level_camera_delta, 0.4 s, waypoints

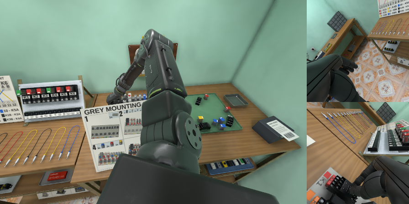R -244 537 520, -1 100 1, -99 -1 -13, 0, tips 12 32 105, 14 41 105, 5 36 61, -8 34 54, -18 33 49. L -505 247 -214, 0 100 0, 97 0 -26, 81, tips 13 10 103, 18 -89 104, 3 -90 105, -11 -90 102, -24 -88 86. Base. Head -75 43. Camera 1407, 0 68 73, 100 0 0

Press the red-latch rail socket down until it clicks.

R500512500499500500500t500505499m500500501r500500501l500500500 L500500500500500500500 B500500500
